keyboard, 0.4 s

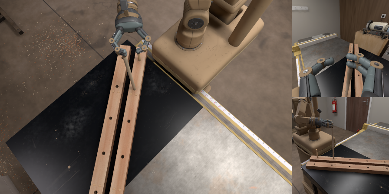R -62 475 274, 8 18 -98, -100 -2 -9, 25, tips 0 -20 108, 10 19 109, -10 19 109. Camera 815, -5 95 30, 100 5 0

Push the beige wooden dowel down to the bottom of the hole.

> f7
